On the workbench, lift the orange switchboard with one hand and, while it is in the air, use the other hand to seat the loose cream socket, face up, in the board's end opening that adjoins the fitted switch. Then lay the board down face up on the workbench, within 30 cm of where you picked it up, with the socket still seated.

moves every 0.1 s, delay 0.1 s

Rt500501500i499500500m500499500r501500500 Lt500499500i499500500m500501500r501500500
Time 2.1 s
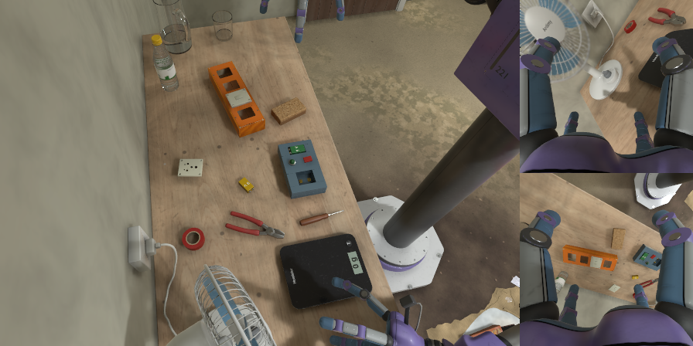C560 R532649471500600500487500401195t500390679i609500679m500609679r391500679 L545701267406526522523500597195t500610679i610500679m500390679r390500679

R494503496496500501500t500512500i488500500m500488500r512500500 Lt500488500i488500500m500512500r512500500
R485507490490500501500 Li488500500m500512500r512500500
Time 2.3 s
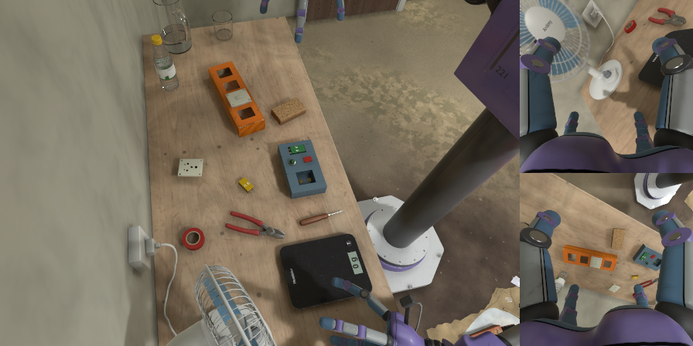C560 R532649471500600500487500401195t500391679i608500679m500608679r392500679 L545701267406526522523500597195t500609679i609500679m500391679r391500679

R472512483482501502500t500510499i489500499m500489499r511500499 Lt500490500i489500500m500511500r511500500
R461516475475503504500t500506499i490500499m500490499r510500499 Lt500494500i489500500m500511500r511500500
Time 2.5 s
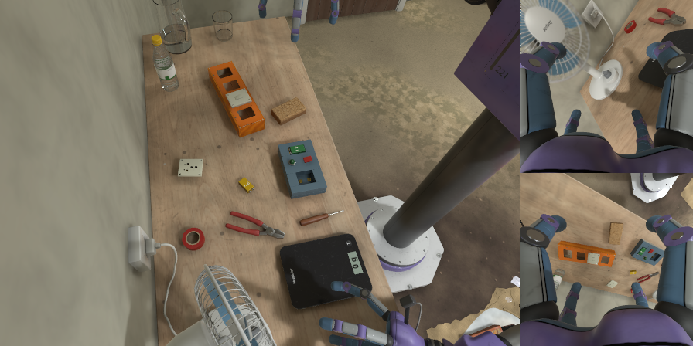C560 R528651468499600491487491401177t500402679i598500679m500598679r402500679 L545701267406526522523500597177t500599679i598500679m500402679r402500679

R454518471470505505500t500505500i489500500m500489500r511500500 Lt500495500i489500500m500511500r511500500
R451518470468507506500t500506500i488500500m500488500r512500500 Lt500495500i489500500m500511500r511500500
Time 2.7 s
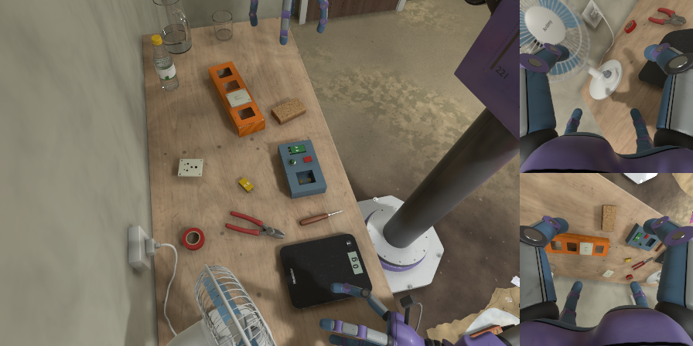C560 R520655461496596472485471405167t500405679i592500679m500592679r408500679 L545701267406526522523500597167t500595679i592500679m500408679r408500679

R454517470468508506500t500507500i487500500m500487500r513500500 Lt500493500i489500500m500511500r511500500
R458516473470509505500t500508500i488500500m500488500r512500500 Lt500492500i496500500m500504500r504500500
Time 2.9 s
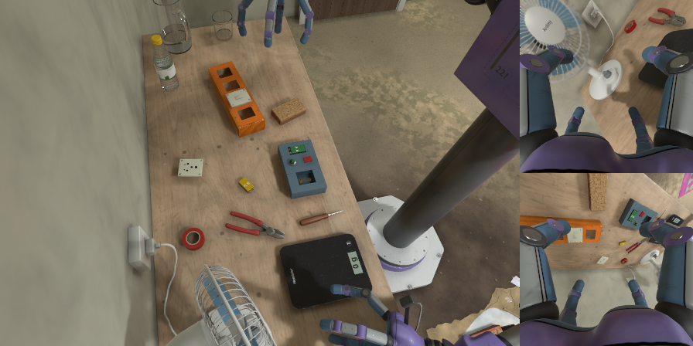C560 R510658455491587451482450415156t500409679i585500679m500585679r415500679 L545701267406526522523500597157t500592679i586500679m500414679r414500679

R461515476471510505500t500508500i488500500m500488500r512500500 Lt500492500i496500500m500504500r504500500
R462515477471512506500t500509500i495500500m500495500r505500500 Lt500492500i496500500m500504500r504500500
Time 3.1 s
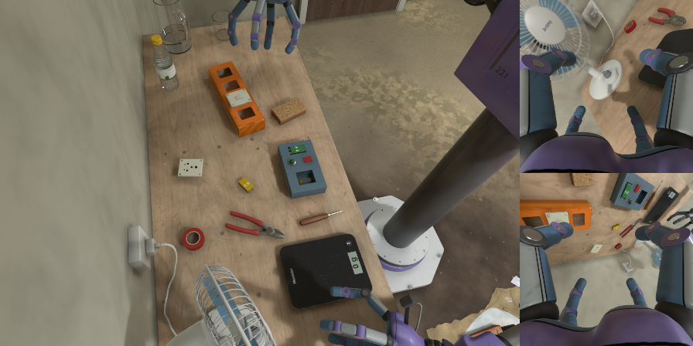C560 R502661449486575435478434428143t500414679i577500679m500577679r423500679 L545701267406526522523500597148t500586679i582500679m500418679r418500679

R463517477471513506500t500509500i495500500m500495500r505500500 Lt500499500i493500500m500507500r507500500
R466517478471514506500t500510500 Lt500500499i498500500m500502500r502500500
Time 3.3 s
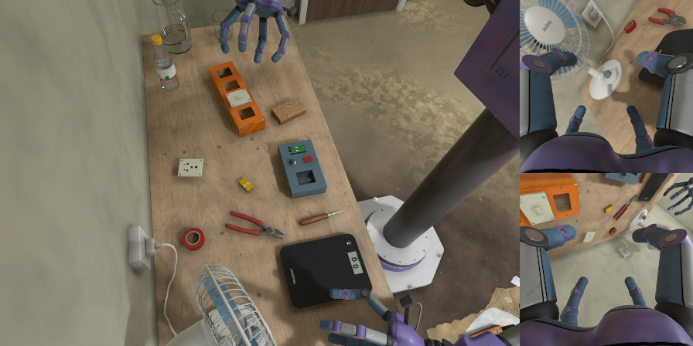C560 R494664444478559423476420445134t500420679i573500679m500573679r427500679 L545701267406526522523500597141t500581679i580500679m500420679r420500679

R468517478471515506500t500500501i495500500m500495500r505500500 Lt500497500
R471516480472517506500t500501500i499500500m500499500r501500500 Lt500495500i493500500m500507500r507500500
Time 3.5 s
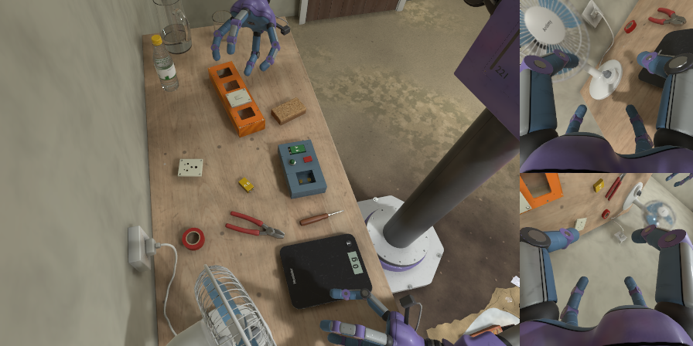C560 R487667439468541415474410466126t500426679i571500679m500571679r429500679 L545701267406526522523500597140t500582679i577500679m500423679r423500679

R474516480473518506500t500504500i494500500m500494500r506500500 Lt500499500i501500500m500499500r499500500
R477515481474519505500t500514499i484500498m500484498r516500498 Lt500499500
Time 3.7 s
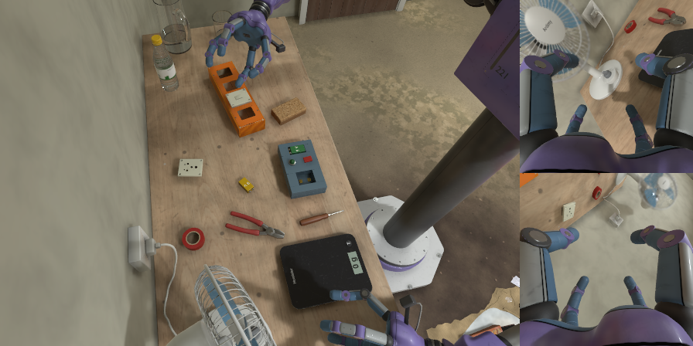C560 R481669434457523413475404487126t500425679i570500679m500570679r430500679 L545701267406526522523500597134t500579679i575500679m500425679r425500679

R480513482476521504500t500502500i498500500m500498500r502500500
R481511482478522503500t500499500i506500500m500506500r494500500
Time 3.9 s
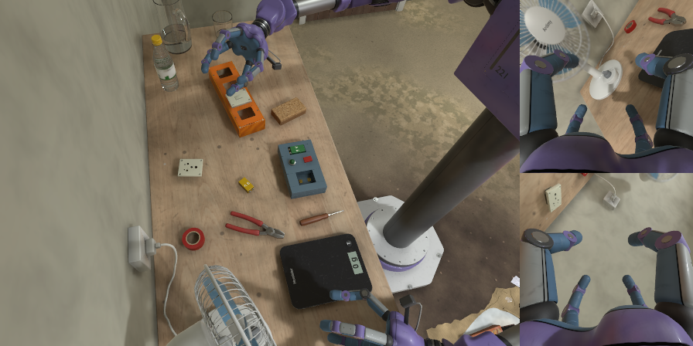C560 R476672430445506417478403508108t500433679i561500678m500561678r439500678 L545701267406526522523500597137t500579679i577500679m500423679r423500679

R483510482479522501500m500510501r490500501
R483508482481522500500
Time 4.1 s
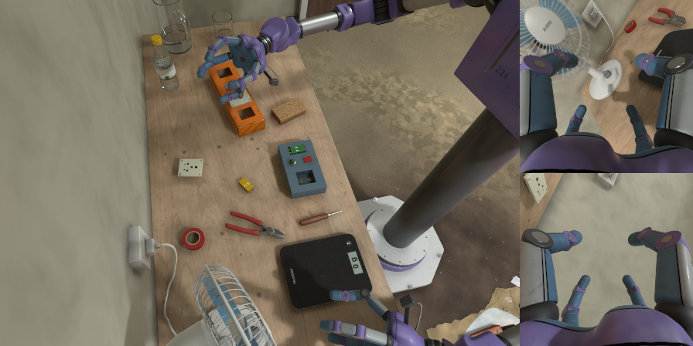C560 R472673427433493426482405526117t500430679i567500679m500567679r433500679 L545701267406526522523500597137t500579679i578500679m500422679r422500679

R483507482483523497500
R484506482484523495500
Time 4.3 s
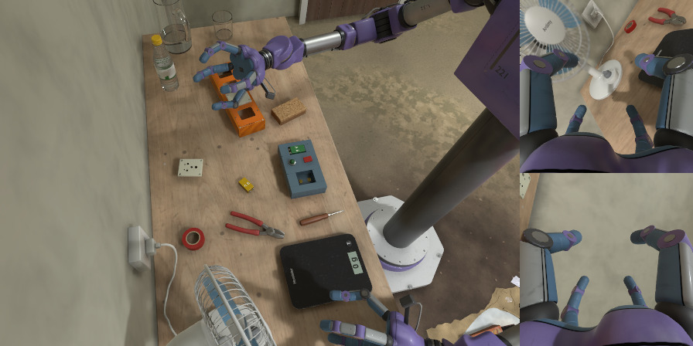C560 R468675424422485439486410540121t500429679i570500678m500570679r430500679 L545701267406526522523500597137t500579679i578500679m500422679r422500679

R487504485487519494500
R490505488491514494500
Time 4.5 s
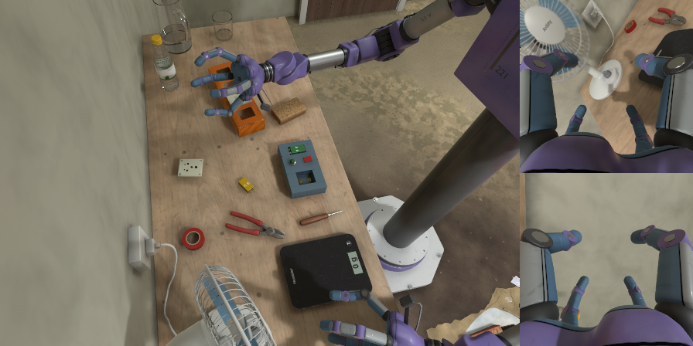C560 R464676421413482454490415552121t500429679i570500678m500570679r430500679 L545701267406526522522500597137t500579679i578500679m500422679r422500679

R491505489493511493500
R490507487494511491500
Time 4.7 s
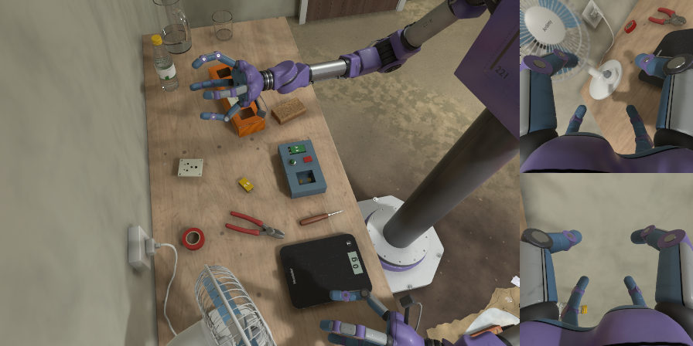C560 R462677419409483463491419558121t500429679i570500678m500570679r430500679 L545701267406526522523500597137t500579679i578500679m500422679r422500679

R487509481493513488500
R484514476492514484500
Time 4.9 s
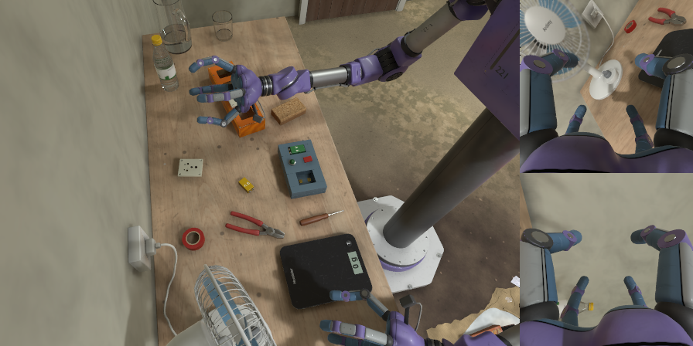C560 R460679416405488471491422562121t500429679i570500678m500570679r430500679 L545701267406526522523500597137t500579679i578500679m500422679r422500679

R482517470493513480500
R482520467495511477500
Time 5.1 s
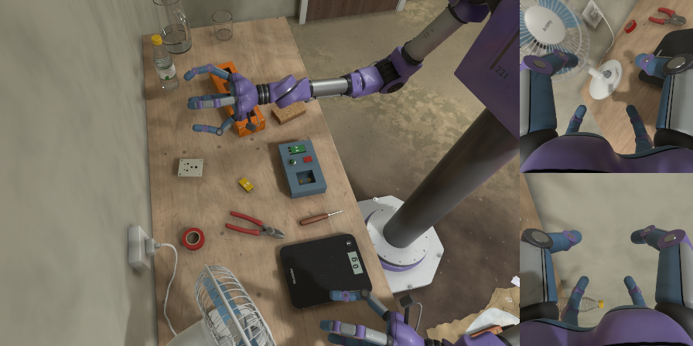C560 R456682411402499481488427568121t500429679i570500678m500570679r430500679 L545701267406526522522500597137t500579679i578500679m500422679r422500679

R483523464496509475500
R485526464498507473500
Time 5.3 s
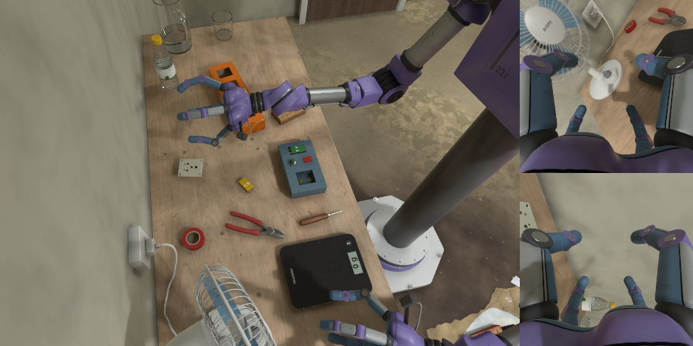C560 R452687404402515488481432571121t500429679i570500678m500570679r430500679 L545701267406526522522500597137t500579679i578500679m500422679r422500679

R487527467500505472500
R490526471502503472500
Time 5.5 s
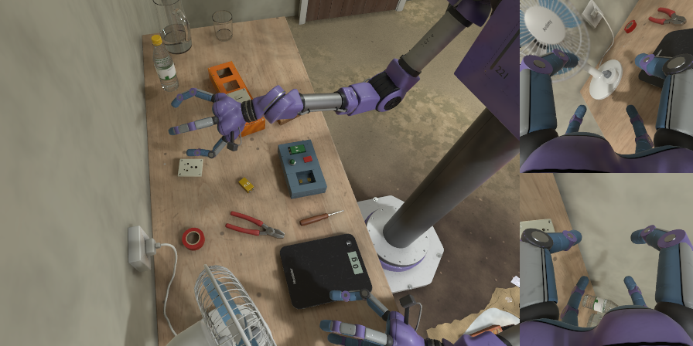C560 R449694397406533492472437573121t500429679i570500678m500570679r430500679 L545701267406526522522500597137t500579679i578500679m500422679r422500679

R494523476503502473500
R498518482504501476500
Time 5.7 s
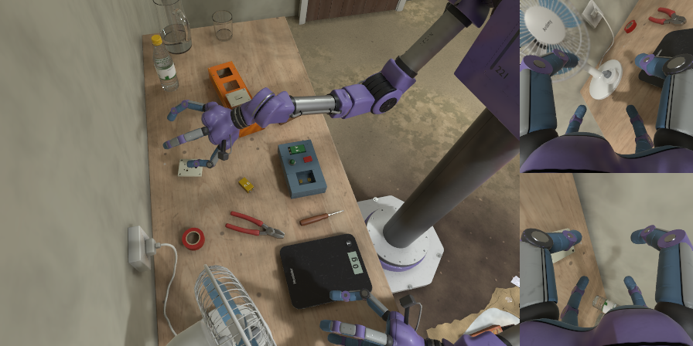C560 R448700391414551495461443572121t500429679i570500678m500570679r430500679 L545701267406526522522500597137t500579679i578500679m500422679r422500679

R501511489504500481500
R502506494503500487500
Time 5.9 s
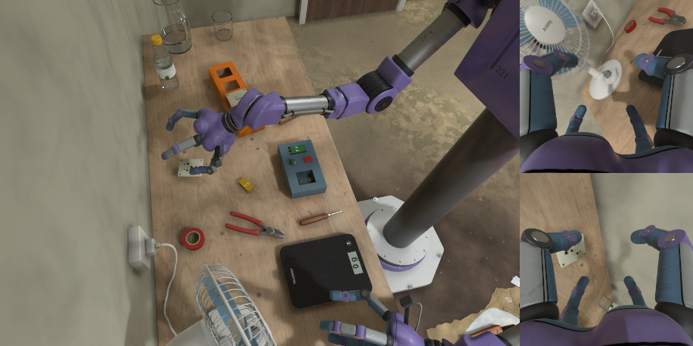C560 R448704388423564497453447571121t500429679i570500678m500570679r430500679 L545701267406526522522500597137t500579679i578500679m500422679r422500679

R501503497502500493500
R500501499
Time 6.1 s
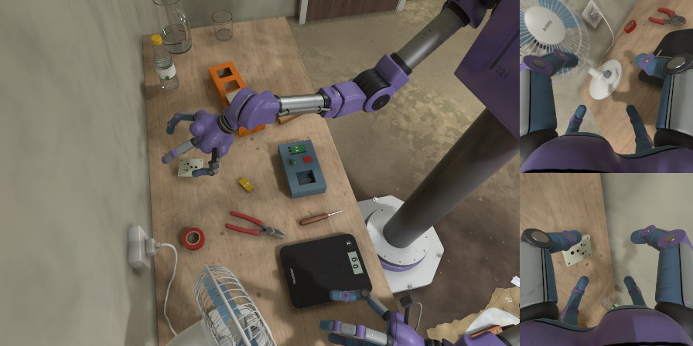C560 R449705386428570499449449570121t500429679i570500678m500570679r430500679 L545701267406526522523500597137t500579679i578500679m500422679r422500679

hold
hold
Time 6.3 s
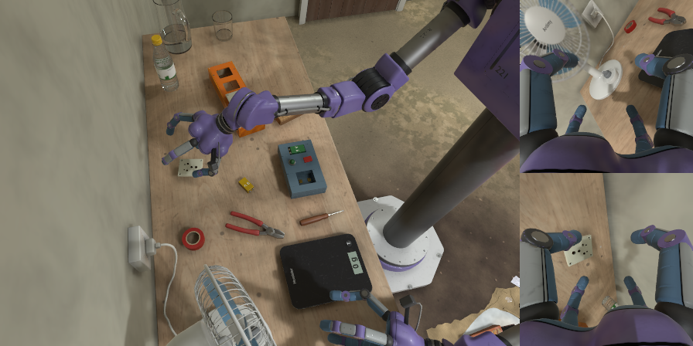C560 R449705386429571499448450569121t500429679i570500678m500570679r430500679 L545701267406526522523500597137t500579679i578500679m500422679r422500679

R496506501
R492513501
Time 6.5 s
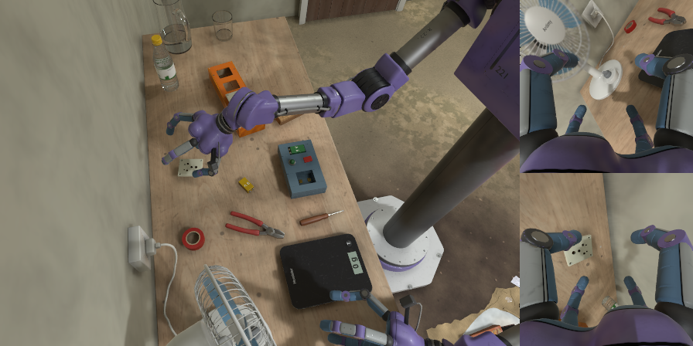C560 R448705386429571499448450569121t500429679i570500678m500570679r430500679 L545701267406526522523500597137t500579679i578500679m500422679r422500679

R489520501
R488523501
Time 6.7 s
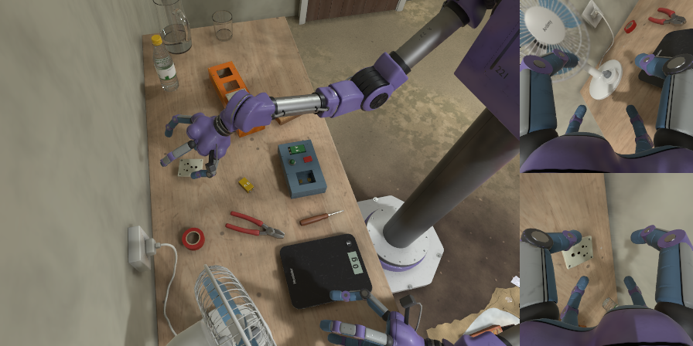C560 R446708387429571499448450569121t500429679i570500678m500570679r430500679 L545701267406526522523500597137t500579679i578500679m500422679r422500679

R490523502500501500500
R493519501t500505500i495500500m500495500r505500500
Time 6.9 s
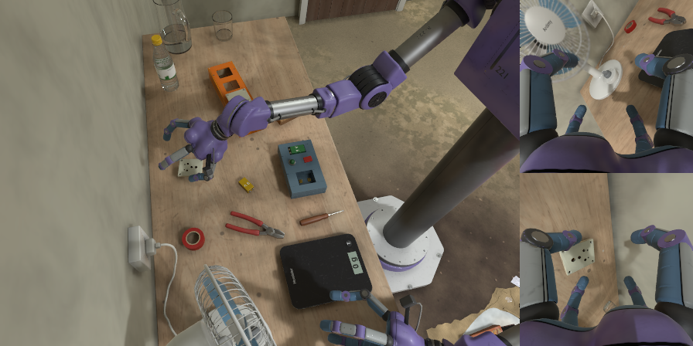C560 R444714387429571499449450569121t500429679i570500678m500570679r430500679 L545701267406526522523500597137t500579679i578500679m500422679r422500679

R497515500
R499512500t500505500i495500500m500495500r505500500
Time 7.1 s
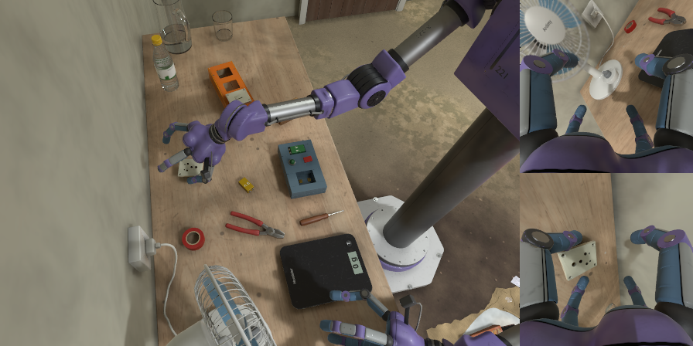C560 R443717387429571500449450570116t500432679i568500678m500568679r432500679 L545701267406526522523500597137t500579679i578500679m500422679r422500679

Rt500503500i496500500m500495500r505500500
Rt500501500i500500501m500499500r501500500
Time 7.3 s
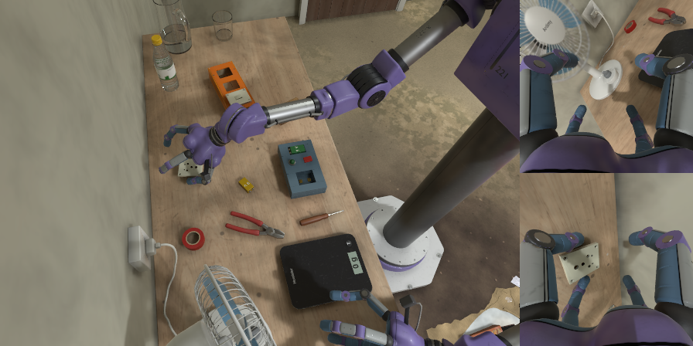C560 R442720387429571500449450570111t500435679i565500678m500565679r435500679 L545701267406526522523500597137t500579679i578500679m500422679r422500679

Ri499500500
Rt500512500i489500500m500489500r511500500
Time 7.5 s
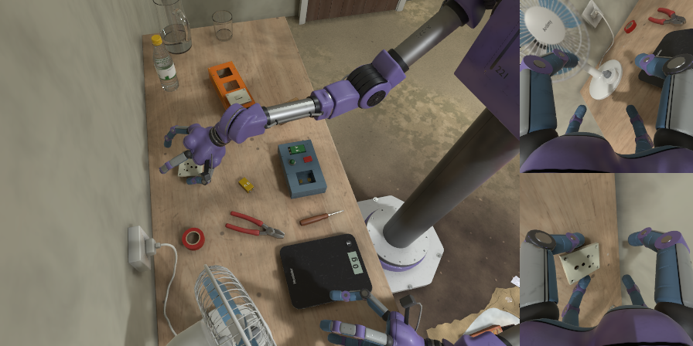C560 R442720387429571500449450570109t500435679i565500679m500564679r436500679 L545701267406526522523500597137t500579679i578500679m500422679r422500679

Ri488500500m500488500r512500500
Rt500512500i488500500m500488500r512500500
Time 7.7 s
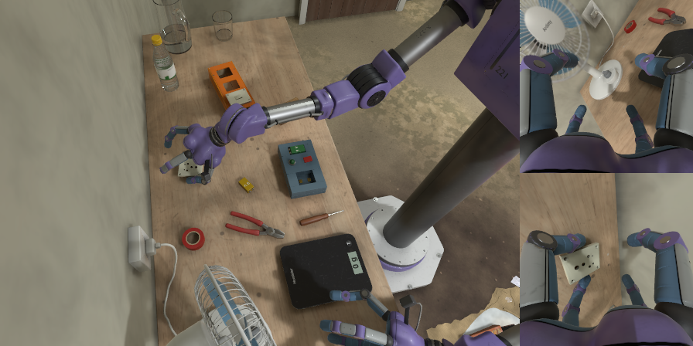C560 R443720387429571500449450570098t500441679i560500679m500559679r441500679 L545701267406526522523500597137t500579679i578500679m500422679r422500679

Rt500500499i499500499m500499499r501500499
Rt500501499i500500499m500500499r503498499
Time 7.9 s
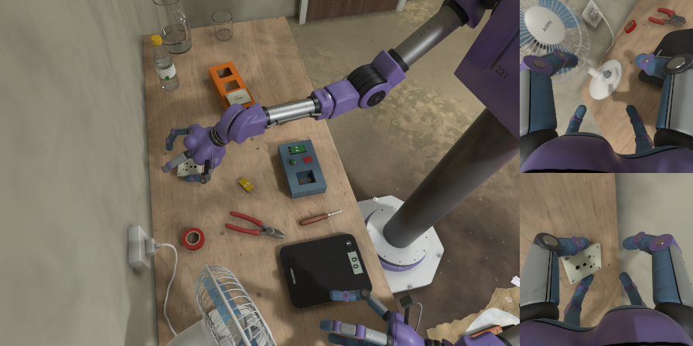C560 R443720387429571500449450570087t500446679i553500679m500552679r444502680 L545701267406526522523500597137t500579679i578500679m500422679r422500679

hold
R500495500t500506500i496500500m500495500r507498499
